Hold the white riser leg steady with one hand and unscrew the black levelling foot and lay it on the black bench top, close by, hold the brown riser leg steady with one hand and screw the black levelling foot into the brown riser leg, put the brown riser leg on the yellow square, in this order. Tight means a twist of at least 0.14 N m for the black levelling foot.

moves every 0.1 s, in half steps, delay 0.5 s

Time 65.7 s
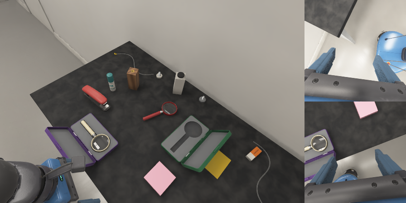C555 R458623270534593516553495416094e364593244 L339623350543590496453519414094e263593295

hold
R498498506502498500500 L502496502504508500500
R495496516504496498500 L505490508512520499497
R492494533506494498500 L509484513522536498500
R489494547508490495500 L511476517532552498495
R488490559512486493500 L513470521540564499500
R485488569514484493496 L516468525544570501500
R483486575514482493500 L516466527544574503500
R481486577516482493495 L518466527546574503495
R481486577516482493500 L518466527546574505500
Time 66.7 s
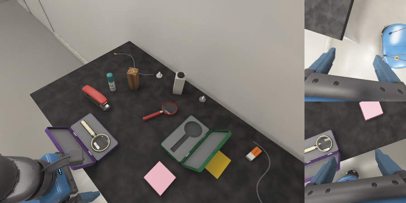C555 R456622276535591521557497418094e363593244 L340620352543590499436529429094e264593296

R481486577516482493500 L518466525547574507500
R481486577516482493500 L516466525547574507500
R479486578516482493497 L516466525545574509495
R479486578516482493500 L516466527545572511500
R481486577516482493500 L518466527547572511500
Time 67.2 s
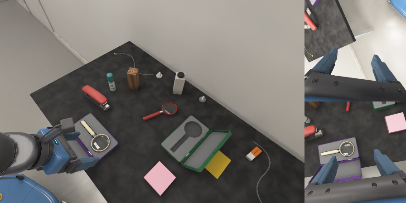C555 R452619295536585538569503428089e361593244 L345611359544590507410544501084e269592301

R481486575516482493500 L518466527547572513500
R481484575516482493500 L518464527547572515496
R481484575516482493500 L518464525547572515500
R479486578516482493496 L516466525547572517497
R479484578516482493500 L516466525547572519500
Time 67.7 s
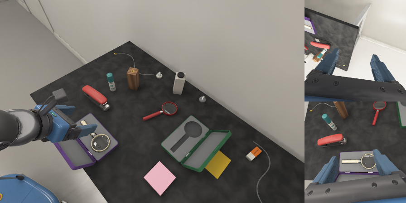C555 R447615317534577555580507441086e361593246 L349602367544588515435520573079e275590307

R479484576516480493495 L518464527548570521500
R479486576516482493500 L518466527548570521500
R479484576516482493500 L518466525548570523496
R477484574516482493500 L516464525548570523500
R479484574516482493497 L516464525548568525497
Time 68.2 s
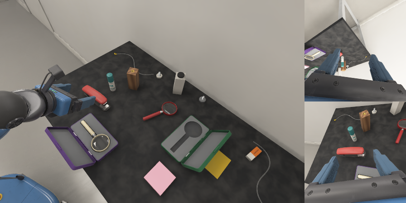C555 R441611338528566570590508457086e363593249 L354592374545586524498474597072e281587313

R479484576516482493500 L516464527550568527500
R479484576516482493500 L518464527550568527500
R479486574516482493500 L518464527548566529500
R479486572514482493500 L518464527548566531496
R480486564512484493500 L516466525546562531500
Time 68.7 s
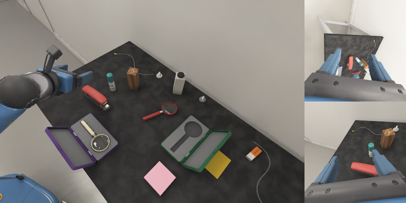C555 R435607360519553583596507474078e368592255 L359582381546583532562445555065e287584318

R484488553512488493500 L514468523542556529500
R487490539510490495500 L511474517536544524500
R492492527506494498500 L507482512525532516500
R495496514504496498500 L504490506513518509500
hold
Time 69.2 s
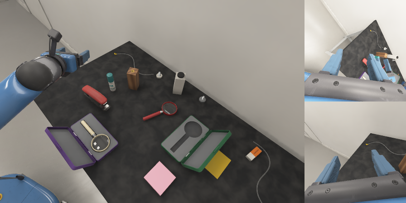C555 R429603380507540591600503492078e374589265 L364573389546579540589458481061e293579323

L500498500502502500500
hold
hold
B501498499
B505493495
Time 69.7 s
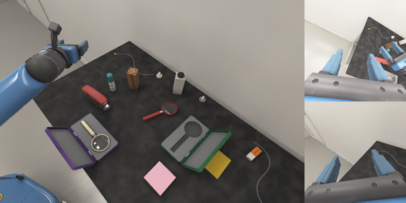C555 R427601389502534594600499498078e377586270 L366568392546577544582481446061e296576326

B511486490
B516480486
B520474482
R508504501 B523468478
B526464476
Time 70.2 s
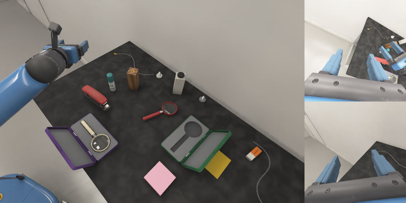C555 R428601388502534594600499498078e377586270 L367568392547576544582482445061e296576325

B529461474
L500498496 B530459472
B530459471
B530460472
B529461473
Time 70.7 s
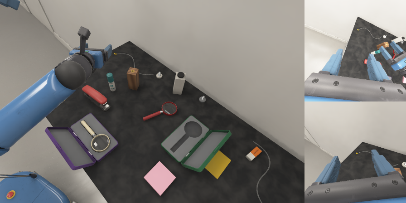C555 R454601382508534594600499491078e393586268 L394568391550577541578481440061e316576328

B526463475
B524468478
R496496498500500500500 B520473481
B516479485
B511485489
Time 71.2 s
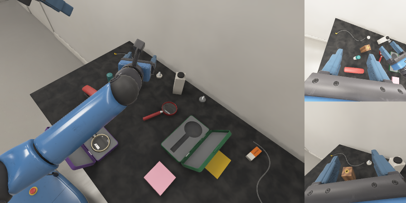C555 R495601369518534592598500481078e422586263 L436568384554577535571482432061e351576330

B507492494
hold
hold
hold
hold
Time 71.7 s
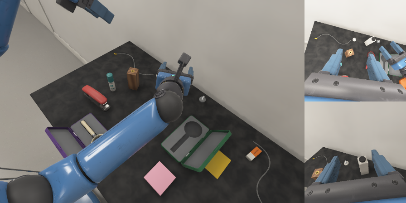C555 R523602357525534591597500474078e443586256 L465568376556577531566482427061e378576329

hold
hold
R502504500 L502502500
R498512500e500512500 L498512500e500512500
R498524500e500528500 L496526500e500528500
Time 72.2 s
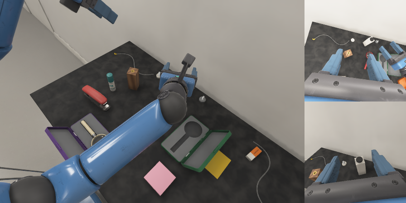C555 R524601357525534591596500473078e446586255 L466568376557576531565481427061e382576329

R498538500e500540500 L498538500e500540500
R500548500e500542500 L500548500e498544498
R502552500e500542500 L502552500e496546496
R502546500e500542500 L502546500e498542498
R500538500e500540500 L500538500e500540500
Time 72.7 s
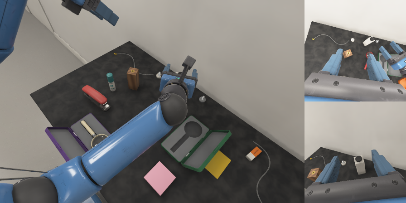C555 R525604357525534591596500473078e446587255 L467570376556577531565482427061e381577329

R498534500e500540500 L498536498e500538500
R498538498e500540500 L498538498e500540500
R498540498e500540500 L500540500e500540500
R500538500e500540500 L500538500e500540500
R500538500e500540500 L500538500e500540500
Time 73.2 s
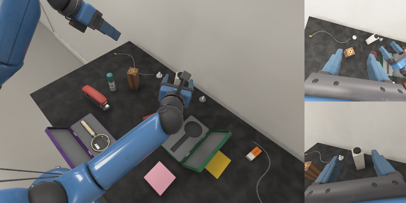C555 R525617357525534591596500473078e446598255 L467583376556577531565482427061e381589328

R500534500e500540500 L500534500e502538502
R500522500e500536500 L500522500e506532504
hold
hold
hold
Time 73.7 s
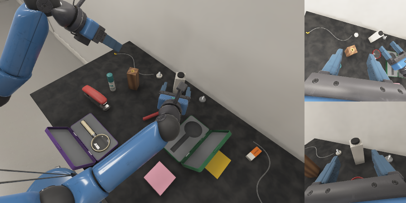C555 R524627357525534591596500473078e446609255 L467594376556577531565482427061e381600328

L498502498
hold
R500504502500500500496
R505512512500498500500
R510522521500496500492
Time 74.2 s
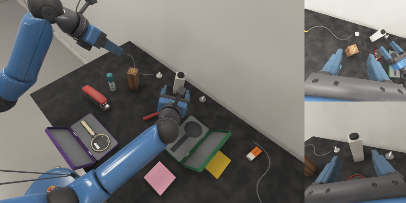C555 R525631357525534591596500473078e446616255 L467597376556576531565482427061e382606329

R514532533500496500500
R515536539500496500500
R512530533500496500500
R510522521
R505510510500498500500
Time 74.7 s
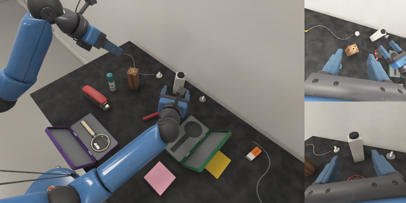C555 R525633358524534591597500474077e447615256 L467598376556577531565482427061e381606329

R500502502500498500497
hold
L500500500
R500500500500500500497
R500500500500500500497
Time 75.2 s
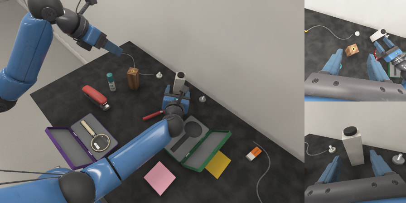C555 R529641367521534592597500477070e454610263 L467598376556577531565482427061e382606329

hold
hold
hold
R500500502
R501504514
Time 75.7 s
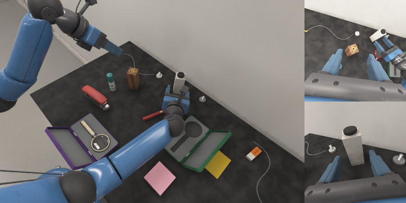C555 R529641367521534592598500478067e455610263 L467598376556577531565482427061e381606329

R504510528500500500497
R509514539
R511516543
R509514537498500500500
R506510528498500500460
R503504514500500500460
R500502504500500500460
R500500500500500500490
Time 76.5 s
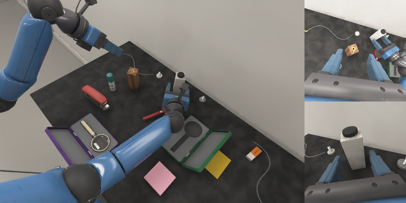C555 R530643372521534592598500478067e458606268 L467598376556577531565482427061e381606329

R500500500500500500490
R500500500500500500490
hold
hold
hold
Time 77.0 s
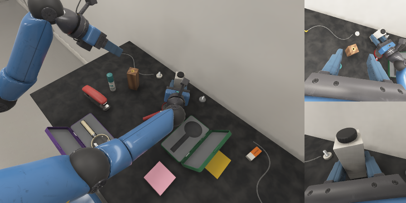C555 R531645379520534592598500478044e463600274 L467598376556577531565482427061e382606329

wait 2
R500482500
R496464498
R477450490
R452444475
R429450461
R417462454 L500500496500500502497
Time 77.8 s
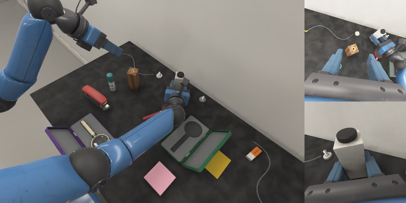C555 R531645379520534592598500478044e463600274 L467598376556577531565482427061e381606329

R408478450 L507508487497504508500
R406492450 L518520477493508517500
R408508452 L531538460490514529500
R410520452 L542548447487518539494
R417534456 L548554439483520547500
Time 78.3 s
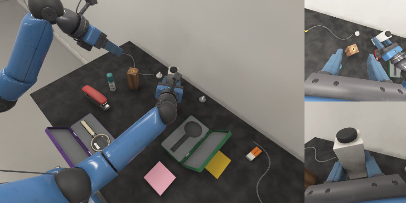C555 R520633372521535591598500478044e451611265 L467598376556577531565482427061e382606329

R431542463 L550554436483522549497
R458544479 L544550439483522545500
R483542493 L538544447485518539500
R496534498 L529532460488514531500
R498526500 L520522473493510521500
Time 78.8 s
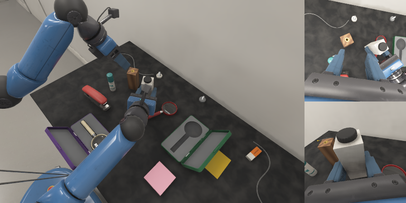C555 R495634358521534592598500478044e431621248 L475607366537591518560491420052e390600329

R500512500 L507512485497504510500
R498502498 L500502494498502502500
hold
hold
L502516500500500500495
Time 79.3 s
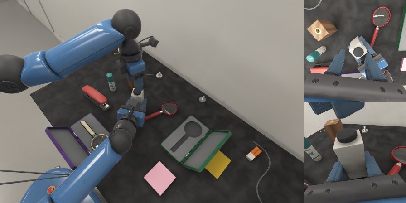C555 R487645354520534592598500478044e423623240 L485619352502600501547500412049e409580327

L502530500500500500491
L500532500
L502528500
L502520500
L500510500500500500460
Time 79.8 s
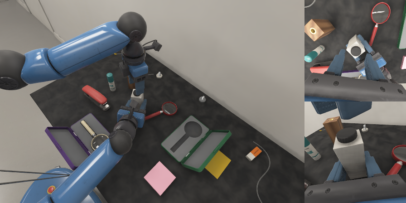C555 R487645354520534592598500478044e423623240 L486620351500600500546500411049e411576327

L500504500
hold
hold
L500502502500492500500
L500502502500452500500
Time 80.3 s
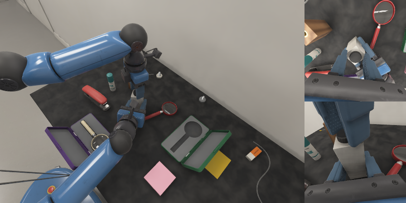C555 R487645354520534592598500478044e423623240 L486628351500600500546500411033e411577327

L500502502500410500500
L500502502502390500500
L500502500502386500500
L500502500500386500500
L500502500500388500500
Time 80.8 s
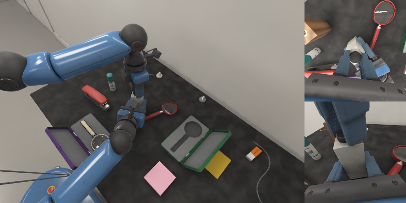C555 R487645354520534592598500479044e423623240 L486628350500600500551500414028e411577327

L500502500500388500500
L500502500500388500500
L502502500500388500500
L502502500500386500500
L502502502500388500500
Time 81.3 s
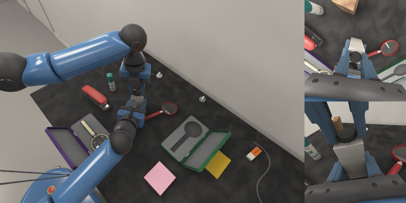C555 R487645354520534592598500478044e423623240 L486628351500600500600500499028e410578327

L502502502500388500500
L502502502500386500500
L502502502500386500500
L502502502500388500500
L502502502500388500500
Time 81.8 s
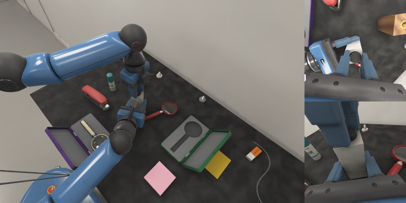C555 R487645354520534592598500478044e423623240 L486628350500600500550500587028e410578327

L502502502500388500500
R500502500500500500500 L502502502500388500500
L502502504500386500500
L500502504500386498500
L500502504502388498500
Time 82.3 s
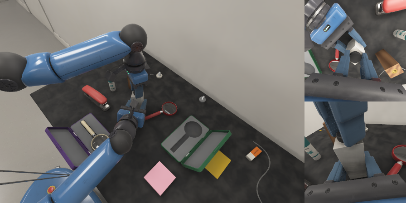C555 R487645354520534592598500478044e423623240 L486627350500600500448500586028e410577327

L500502502500388500500
L500502502500386500500
L500502504500386500500
L500502502500388500500
L500502502502388500500
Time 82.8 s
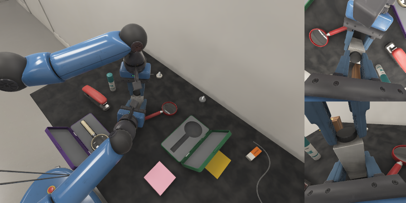C555 R487645354520534592598500479044e423623240 L486627350500600500400500497028e410577327

L500502502502388500500
L498502502500396500500
L498502502500434500500
hold
hold
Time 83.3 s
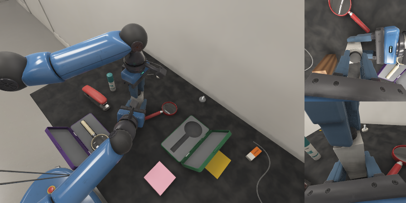C555 R487645354520534592598500478044e423623240 L486627350500600500454500411028e411577327

hold
L498502502500500500515
L498502502500500500510
hold
hold
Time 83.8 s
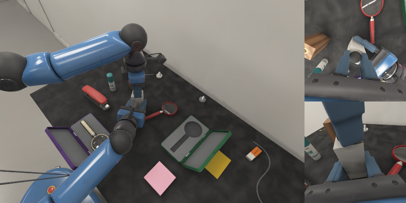C555 R487645354520534592598500478044e423623240 L486627350500600500513500401028e410577327

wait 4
L500502500
hold
L502500500500526500500
L500500500500570500500
L500500500500600500500
L500500500500610500500
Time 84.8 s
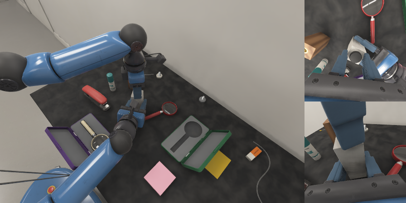C555 R487645354520534592598500478044e423623240 L486628351500600500514500401038e410578327

L500500500500612500500
L500500500500612500500
L500500500500612500500
L500500500500612500500
L500500500500610500500
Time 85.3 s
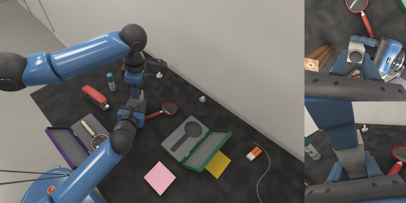C555 R487645354520534592598500478044e423623240 L486628351500600500469500405038e410577327

L500500500500610500500
L500500500500612500500
L500500500500612500500
L500500500500612500500
L500500500500610500500
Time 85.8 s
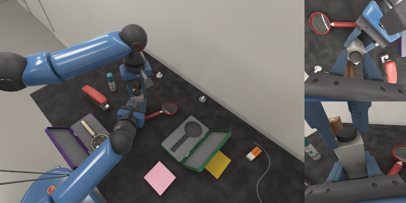C555 R487645354520534592598500478044e423623240 L486628351500600500402500482038e410577327

L500500500500610500500
L500500500500612500500
L500500500500612500500
L502500500500610500500
L502500500500610500500
